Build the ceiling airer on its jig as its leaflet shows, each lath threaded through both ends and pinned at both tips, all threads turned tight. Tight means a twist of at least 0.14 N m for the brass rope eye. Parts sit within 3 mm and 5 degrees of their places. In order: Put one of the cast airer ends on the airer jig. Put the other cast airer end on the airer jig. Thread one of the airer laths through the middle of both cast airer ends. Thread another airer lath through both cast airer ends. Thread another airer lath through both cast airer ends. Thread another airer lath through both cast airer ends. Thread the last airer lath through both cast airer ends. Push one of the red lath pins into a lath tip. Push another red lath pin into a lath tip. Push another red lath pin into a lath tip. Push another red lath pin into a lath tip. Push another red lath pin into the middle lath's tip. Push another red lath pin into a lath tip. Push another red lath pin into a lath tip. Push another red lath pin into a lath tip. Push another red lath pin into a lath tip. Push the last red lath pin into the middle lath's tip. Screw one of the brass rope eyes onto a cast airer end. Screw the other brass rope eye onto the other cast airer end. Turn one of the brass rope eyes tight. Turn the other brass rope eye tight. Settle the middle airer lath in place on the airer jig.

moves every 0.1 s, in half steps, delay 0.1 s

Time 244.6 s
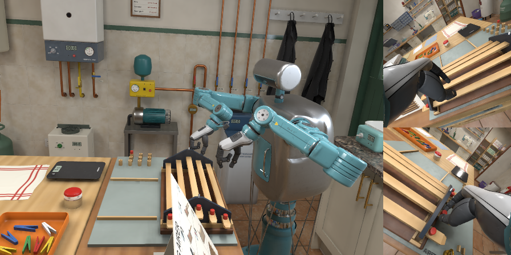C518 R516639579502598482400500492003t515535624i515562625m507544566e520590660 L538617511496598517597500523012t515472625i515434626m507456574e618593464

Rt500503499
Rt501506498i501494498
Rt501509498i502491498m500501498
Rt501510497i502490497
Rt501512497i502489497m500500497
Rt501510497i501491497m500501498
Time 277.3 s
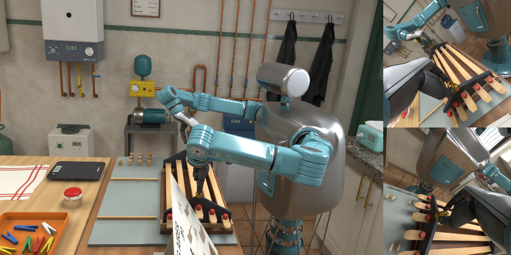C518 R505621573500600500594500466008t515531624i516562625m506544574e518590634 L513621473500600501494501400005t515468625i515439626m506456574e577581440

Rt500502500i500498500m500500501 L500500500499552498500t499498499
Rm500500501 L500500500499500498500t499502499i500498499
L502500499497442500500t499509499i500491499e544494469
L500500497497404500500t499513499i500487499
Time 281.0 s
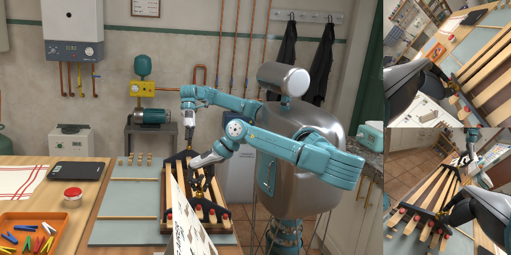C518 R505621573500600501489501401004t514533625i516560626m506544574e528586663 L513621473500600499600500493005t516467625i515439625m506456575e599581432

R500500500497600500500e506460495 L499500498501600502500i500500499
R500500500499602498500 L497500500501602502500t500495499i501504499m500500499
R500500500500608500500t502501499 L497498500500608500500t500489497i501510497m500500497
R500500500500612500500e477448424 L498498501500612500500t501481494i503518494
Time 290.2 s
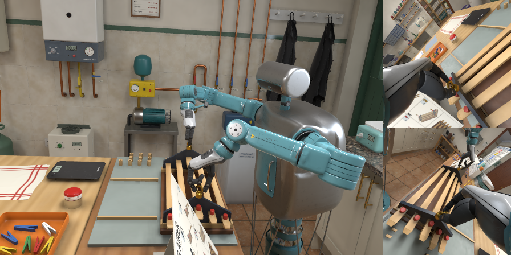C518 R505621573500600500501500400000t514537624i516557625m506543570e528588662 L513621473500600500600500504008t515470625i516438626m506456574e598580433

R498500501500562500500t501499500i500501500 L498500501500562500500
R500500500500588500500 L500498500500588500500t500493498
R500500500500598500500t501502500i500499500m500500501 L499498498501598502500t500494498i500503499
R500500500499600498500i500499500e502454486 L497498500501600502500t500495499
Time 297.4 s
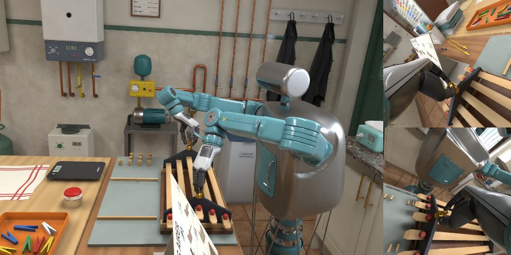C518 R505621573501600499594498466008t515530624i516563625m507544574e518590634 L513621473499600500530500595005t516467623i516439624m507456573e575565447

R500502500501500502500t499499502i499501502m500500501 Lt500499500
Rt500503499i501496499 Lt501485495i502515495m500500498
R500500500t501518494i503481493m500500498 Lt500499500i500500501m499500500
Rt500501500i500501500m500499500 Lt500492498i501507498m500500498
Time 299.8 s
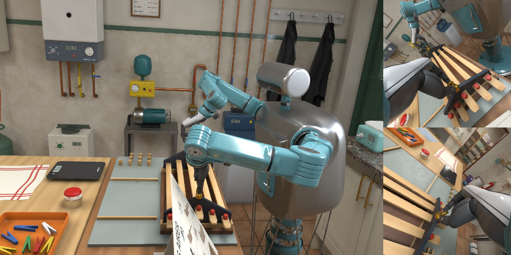C518 R505621573501600499402501518005t514532624i515561626m506544574e526565642 L513621473498600501485500401000t517464624i516442626m507457573e575583441

R500498500501526502500t502501500i499502500e505482474 L500500500499526498500
R500500500499464498500t502494499i499508499 L500500500496466498500t498503500i500498500
R500500500499416498500t502490499i499513499e509514578 L500500500496416498500t498508500i499492500m500500501e566498455
R500500500500392500500t502489499i500509500 L502500499499392498500t499512500i500488500m500500502
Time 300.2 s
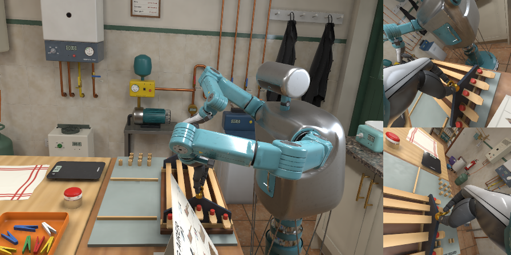C518 R505621573500600499408500539007t515531624i515563626m506544574e527561636 L513621473499600500464500407001t516465624i516441626m507457573e570581444

R500500500500386500500t499494500e520538608 L503500500502386499500t500511500i500489500
R500502500500386500500 L502500499501386502500t500507500
R500500500498390501500t499500501 L502500499501390502500
R500500500497396500500 L502500499501396502500e571504481
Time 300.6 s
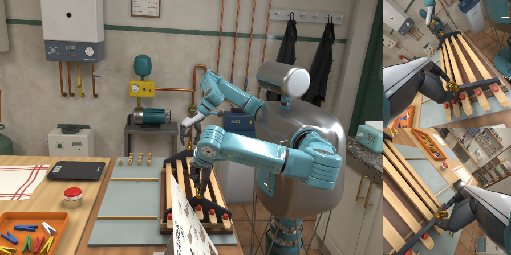C518 R505621573501600500408501461021t516522624i515572625m506544574e530568656 L513621473500600499542499409019t515477624i516429626m507457574e589582435

R497500500497400500500 L500500500503400500500
R497500500497404500500 L501498502503404500500
R499498498497406500500e483556498 L501500502500406500500
R499500498500404500500e470566477 L500500500500404500500
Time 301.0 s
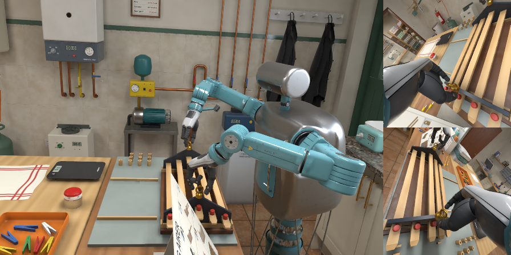C518 R505621573500600500457500410021t515522625i515572626m506544574e532578665 L513621473500600500592500460020t515478624i516429626m507457574e600583432

R497502500500398500500 L498500501500398500500
R499502498500392500500 L500500500501392502500e453452524
R500500497498388501500 L500498500501388502500
R502500499498386501500t500503500i500497500 L500500500500386500500t500497500i499502500
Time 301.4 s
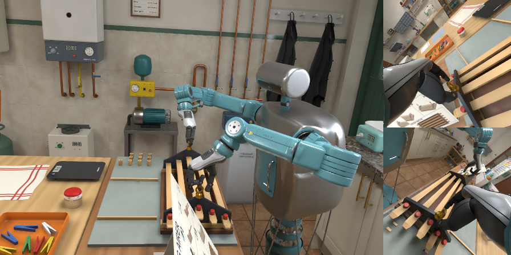C518 R505621573501600500528499404021t515522625i515572626m506544574e525589657 L513621473500600500595500532020t515478624i516429626m507457574e595577434

R500500500501386502500t500508500i500492500e467502397 L498502501499386498500t500491500i500508500e408448558
R500502500501392502500t500505500i500494500 L500500500499390498500t500495500i500506500
R502500499501428502500t501515496i502486496m500500498 L500498500499426498500t501485496i502515496m500500498
R502500499503470500500t500503500i500496500m500500501 Lt500498500i500504500m500499500
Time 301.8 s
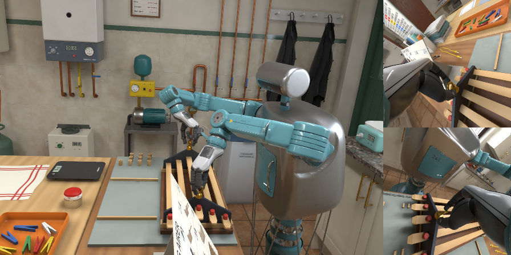C518 R505621573501600498589498454013t515527625i515566626m506544574e518591638 L513621473499600500543500590012t515472624i515434626m507457574e577567445

Rt500502500i500497500m500500501 L501500502500494500500t500498501i500503501
R498500501502504503500t499498501i499506501 L501500502500504500500
R497502500501538502500t500505499i500494499m500500499e506496538 L500502500502538499500t500497499i500505498e529504478
R498502501501580502500t502519494i503480493m500500497 L499502498502578499500t500498500i500500499
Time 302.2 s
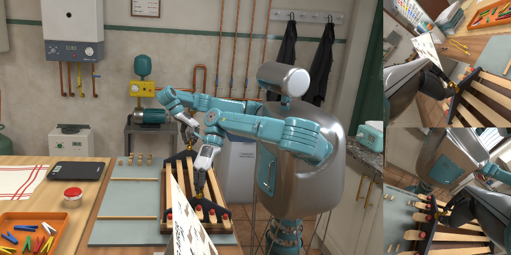C518 R505621573501600499594499466006t516532624i516562625m506544575e518591634 L513621473499600500531501595006t515468625i516439626m507456574e574566447

R501500502500602500500t504530486i506468485 L502500499500600500500t500499500i500499500
R498500501500608500500t503525488m500500497e531494597 L500498500498604501500t499500500e580546447
R498496501499608498500t504518492i503485493m500500497 L500500500500604503500t499495498i501506498m500501499
R500496503499608498500t503512496i502492497m500500497 L502500499501606502500t500490497i502512496m500500497
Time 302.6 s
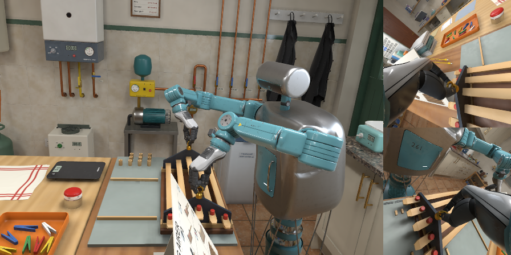C518 R505622573500600500554500416000t515542621i517550621m506544572e522591651 L513621473500600500582500558005t516467624i516439625m507456574e588573438

R501496502500606500500t503508497i501496498m500500497 L500500500500604500500
R501498502500604500500t503503499i500499500m500500497e534462547 L499498498501600502500t499491497i501510497m500500497
R503498500498602501500t502499500i498503501m500500497 L499498498501580502500t500492497i501506498m500500497
R503498500498602501500t502496501i498506502m500500497 L499498498501556502500t499494498i501505499
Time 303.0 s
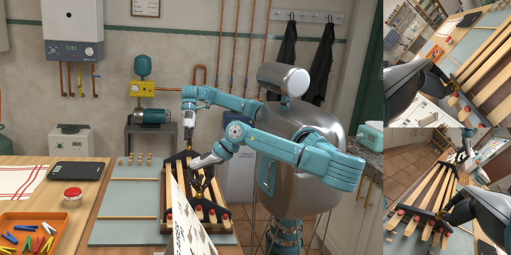C518 R505622573501600501481501402000t514541622i518551622m506544568e529586664 L513622473500600500599500487000t518462623i517447623m507456571e599582432

R502498499497600500500t503496501i499506502m500501498 L498498501501506502500t497496499i500503499
R500498500500596500500t502496502m500501500e492456466 L500498500500448500500t496501500i500498500m500500502e500486503
R500500500500594500500t501497501i500502501m500500502 L501500502500412500500t496506501i499493501m500501504
R500500500500598500500i499503501m500499503 L500500500500398500500t497507502i499492502
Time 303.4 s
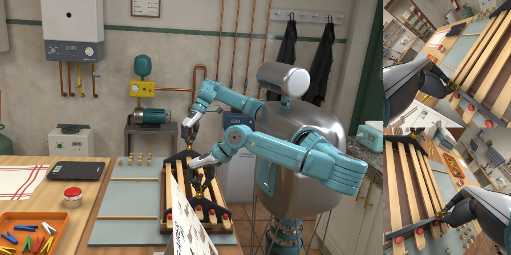C518 R505621573501600500421501438000t515537623i517556624m506545565e530577662 L513622473500600500598500481000t518462623i517446624m507456570e600582432

R499500498500602500500i499502501m500499504e476456413 L499500498500408500500t498507502i499493502m499500502e456460521
R499500498503604500500t501499501m500499504 L499498498498448501500t499503501i499497501m499500502
R502500499503596500500e486462403 L500498500498482501500
R502500499503574500500i500501500m500500502e500458427
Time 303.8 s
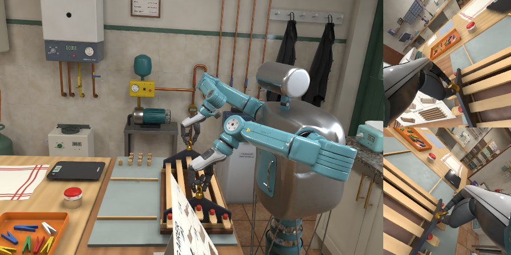C518 R505621573501600499400501506002t514534624i516558625m507543570e525569645 L513621473499600500592501539007t515469625i515438626m506456574e593576435

R500500500501530502500e512460466
R500500500500464500500t502500500i500501500m500500502
R500500500500412500500t502499500i499503500m500500502e514516585
R500500503500390500500m500500502
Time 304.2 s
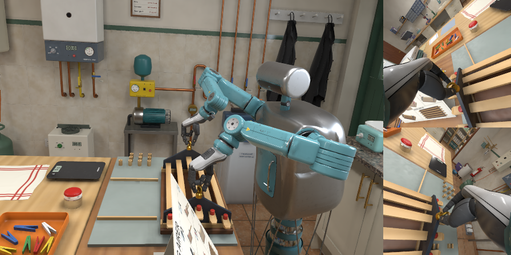C518 R505621573500600499403501526004t514533625i516559625m507543572e527563639 L513621473499600500592501540006t515469625i515438626m506457575e593575435

R498500501498404501500m500500502
R500500500498444501500
Ri500501500
hold
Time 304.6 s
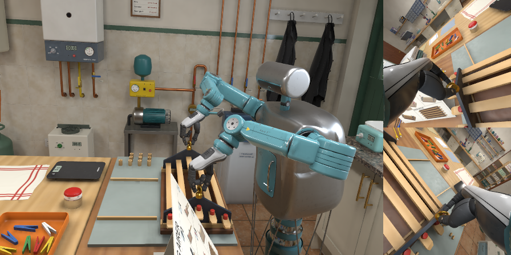C518 R505621573500600499406500465006t515532625i515561625m507543574e529570656 L513621473499600500592501540006t515469625i515438626m506457575e593575435

hold
hold
L500502500502502499500
L500504500502504499500
L500506500500504497500
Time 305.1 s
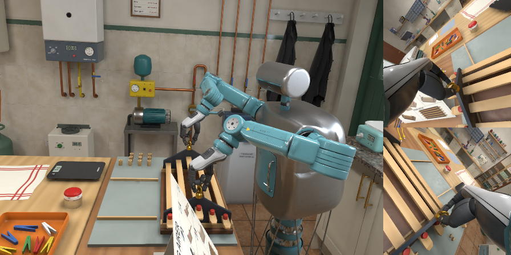C518 R505621573500600499407500464006t515532625i516562625m507543575e529570656 L513621473499600500592501540006t515469625i515438626m506457575e593575435

hold
hold
hold
Lt500493500i501506500
hold
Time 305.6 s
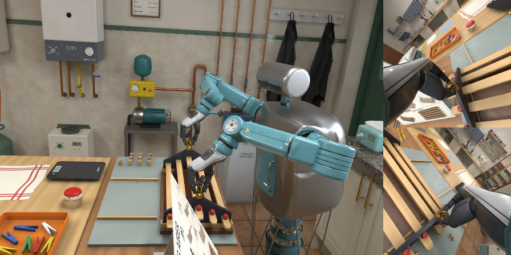C518 R505621573500600499407500464006t515532625i516562625m507543575e529570656 L513622473500600500592499538006t515469625i515438626m506457575e593576435

Lt500493500i501506500
Lt500494500i501506500
Lt500494500i501506500
Lt500492497i501508497m500500499
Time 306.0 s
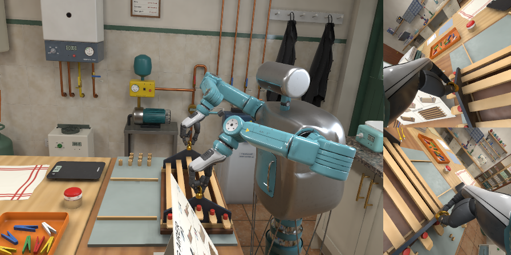C518 R505621573500600499407500464006t515532625i516562625m507543575e529570656 L513622473500600500592499538000t515462625i516444626m506457575e593576435

R499488498 L499502498500512500500i501507497m500500498
R500470500e509480498 L499502498500530500500t500490496i501509497m500500497
R500452507e516474508 L502500499501542502500t500489497i501507498
R500442520499502498500 L502500499501548502500i501506498
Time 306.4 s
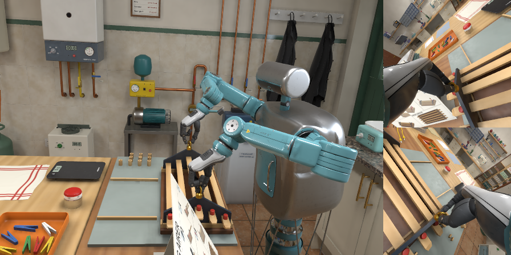C518 R505619573500600499407500464006t515532625i516562625m507543575e530568656 L513622473501600500596499529000t516461625i517449625m506457573e595577434

R500452546496508498500t500496500i500504500 L500502500500548500500t499488497i501507498
R501474577494512499500 L499502498500548500500t498487496i501509497m500500499
R502492599492514499500 L499502498500548500500t497486495i502511496
R500500608492516499500 L499502498501548502500
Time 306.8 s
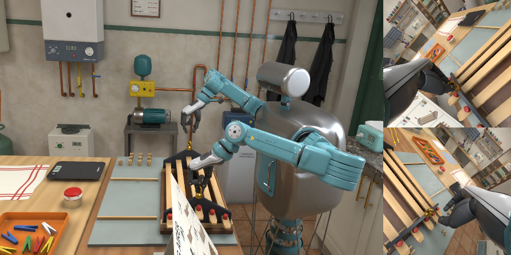C518 R505609582501600497405500468010t515529625i516564625m507543575e536567665 L513622473501600500600499495000t518460625i516447626m506457571e599581432

R499502611492516496500e572544588 L497502500501548502500t496485495i503514495m500500498
R501502610492516496500e578546579 L496502498500548500500t495485494i503515494
R502500612492516496500e582550571 L497502500500546500500t494484494i503517494
R500502613493516498500 L497502502500544500500t492483493i502518493
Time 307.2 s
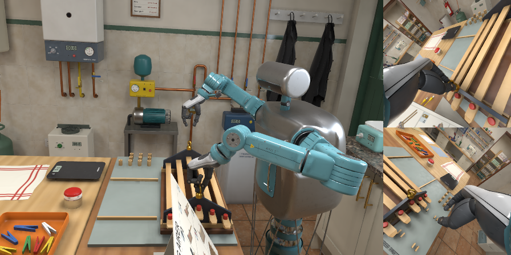C518 R506609605502599489402499479012t515528625i516566625m507543575e551577684 L513622472500600500592500462000t521459625i517447626m506457570e599583432

R502502602493516498500 L498502501500538500500
R501502584494514499500 L501502502500534500500t490481492i500520491m501500499
R500500560496508498500 L501502502500532500500t489479491i499521491
R501500537499504498500 L500502500500530500500e482492506
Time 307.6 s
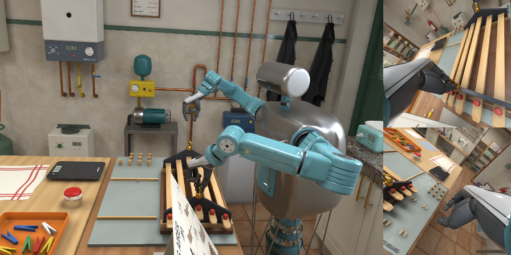C518 R506610626501599484400500490012t515528625i516566625m507543575e567588695 L513622472500600500579500438000t523459625i519447626m506457569e597583432

R499500518 L498502501500524500500t490478490i504521490m500499499
R498500507500502500500 Li504524489
Lt489477490
Lt489476489i505525488m500500499
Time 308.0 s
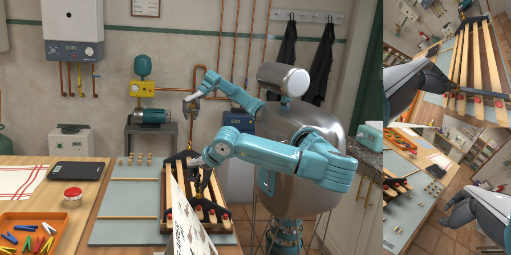C518 R506610631502598483400500492012t515528625i516566625m507543575e570590696 L513622473500600500568500427000t523458625i517448626m507456568e595582433

hold
Lt488475488i505527486
Lt487474487i505528485m500500499
Lt487473487i505529485
R500500500 Lt487472486i506530484
L499502498500496500500t493478490i504523489
L499502498499464498500t496493497i502508497
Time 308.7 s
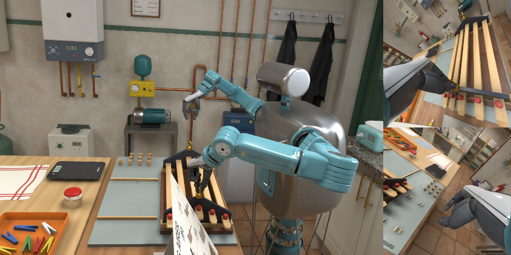C518 R506610631502598483400500492012t515528625i516566625m507543575e570590696 L513622473500600500569501427000t523457624i517448626m507456566e595582433

L499502498499434498500t500501500i500499500
L500502500500448500500t500501500
L500498500t500501500i499497500
L498480501502496499500t500502500
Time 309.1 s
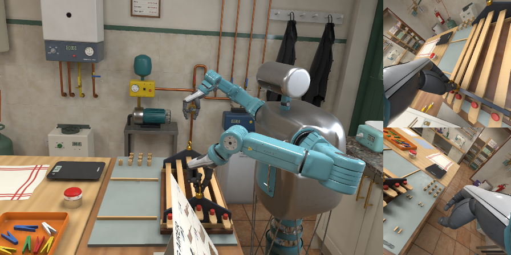C518 R506609631502598483400500492012t515528625i516566625m507543575e570590696 L513622473500600500588500453000t523459625i517447626m507456566e599583432

L498460501t498506500i499494500m500500502
L498444514500496500500t495512499i499489500m500501505
L497440532498492501500t492512499i499490500e484464512
L496460564499484498500t494507499i499493500m500500505e473456518
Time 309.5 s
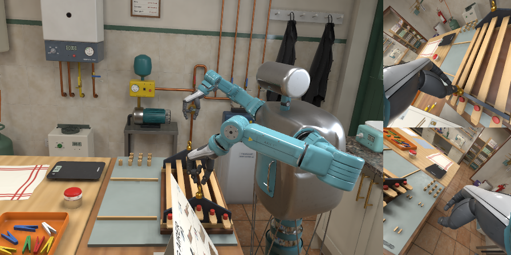C518 R506609631502598483400500492012t515528625i516566625m507543575e570590696 L512613475500600501590500456004t520467624i516440625m507457569e598580433

L495482592499476498500t496502500m500500502e463452523
L494494608500472500500t499499500m499500502e453450531
L494496610500472500500m499500502e444442542
L495498612500470500500t500499500e438438554
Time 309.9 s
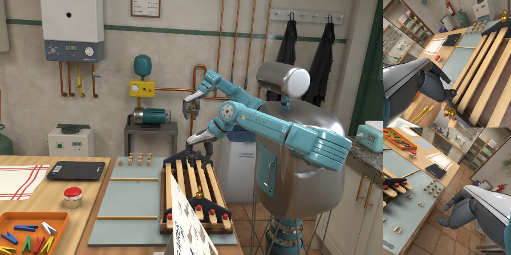C518 R506610631502598483400500492012t515528625i516566625m507543575e570590696 L511609494501600500596499471011t516472624i515435625m506457573e590570438

L493498613501470502500m500500501e434436568
L493498613501470502500e432438579
L492496612502470499500e435438593
L494496610502470499500
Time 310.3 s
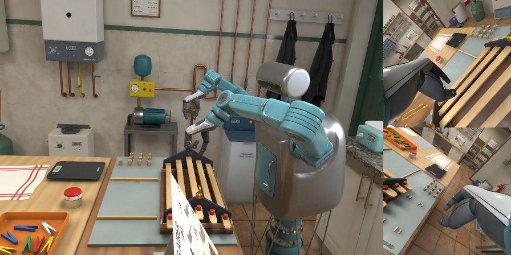C518 R506609631501598483400500492012t515528625i516566625m507543575e570590696 L510609517500600499600500493011t516471624i515435625m506457574e576557452

L495496612500470500500i500501500
L493496613501470502500
L492496612501470502500e457468626
L492498612500472500500e467476631
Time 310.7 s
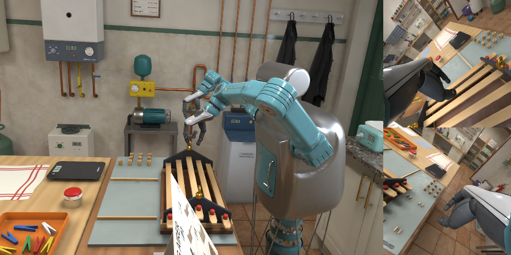C518 R506609631502598483400500492012t515528625i516566625m507543575e570590696 L508608541501600500599499515010t516471624i515435625m506457574e564547475

L495498612500472500500e474488631
L495498609500472500500
L494502600501474502500e472526612
L496518574501480502500e467542578
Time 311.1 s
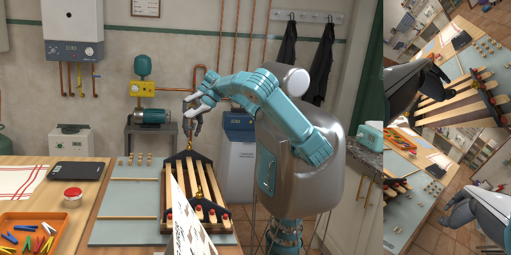C518 R506610631502598483400500492012t515528625i516566625m507543575e570590696 L507607564501600500594499535010t516471624i515435625m506457574e557544503

L497536545500488500500e468544544
L497534520e476534518
L499524506e484522502
L501512502e490512497
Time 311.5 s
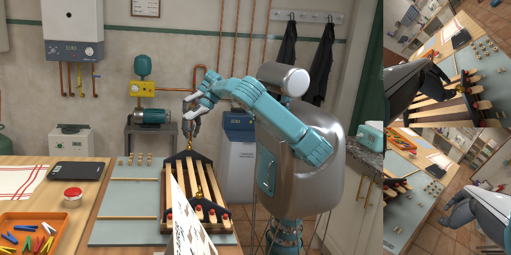C518 R506610631502598483400500492012t515528625i516566625m507543575e570590696 L506613573501600500591499542010t516471624i515435625m506457574e551552514

hold
hold
hold
L499500498
hold
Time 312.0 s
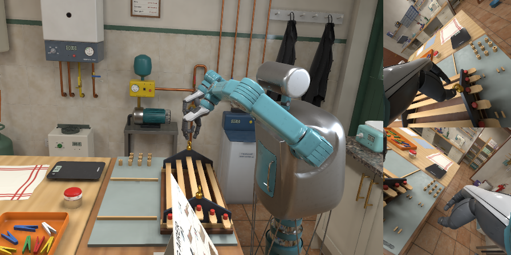C518 R506610631502598483400500492012t515528625i516566625m507543575e570590696 L506614573501600500591499542010t516471624i515435625m506457574e550554514

hold
hold
L497508500501494502500
L494518499500490503500e489518506
L496528501e480532503
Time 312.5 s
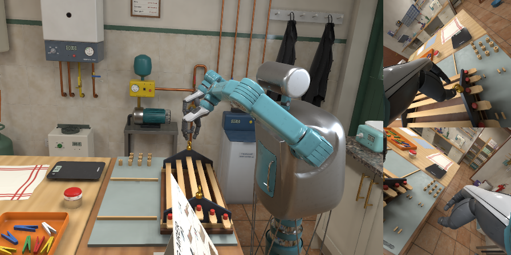C518 R506609631502598483400500492012t515528625i516566625m507543575e570590696 L506615573500600500590500544010t516471624i515435625m506457574e550554514

L498534501500496500500e476540498
L500530500e482532496
L500522500e489520496
Le493512498
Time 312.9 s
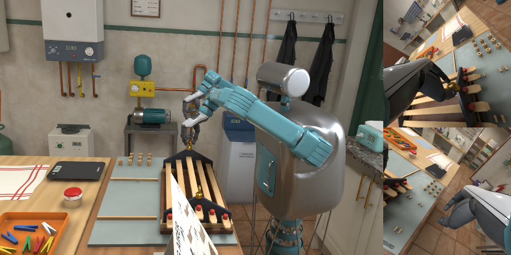C518 R506610631502598483400500492012t515528625i516566625m507543575e570590696 L505621573500600500588500547010t516471624i515435625m506457574e546561514

hold
hold
Lt499498500i500503500
Lt499496500i500505500
